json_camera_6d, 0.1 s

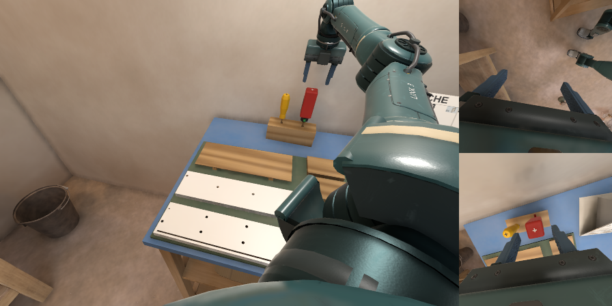R 300 -255 718, 6 61 79, 95 21 -24, 64. L -491 188 364, 0 75 66, 77 42 -48, 110. Base. Head -46 41. Camera 1348, 0 -75 -66
{"right": {"position": [0.300, -0.255, 0.718], "rotation": [0.309, -0.767, 0.562, 0.949, 0.209, -0.236], "gripper": 0.064}, "left": {"position": [-0.491, 0.188, 0.364], "rotation": [0.642, -0.506, 0.577, 0.767, 0.424, -0.481], "gripper": 0.110}, "base": [0.000, 0.000, 0.000], "head": [-0.809, 0.722]}

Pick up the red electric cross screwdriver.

{"right": {"position": [0.299, -0.250, 0.727], "rotation": [0.309, -0.762, 0.569, 0.949, 0.207, -0.238], "gripper": 0.064}, "left": {"position": [-0.491, 0.188, 0.364], "rotation": [0.642, -0.506, 0.577, 0.767, 0.424, -0.482], "gripper": 0.110}, "base": [0.000, 0.000, 0.000], "head": [-0.808, 0.722]}
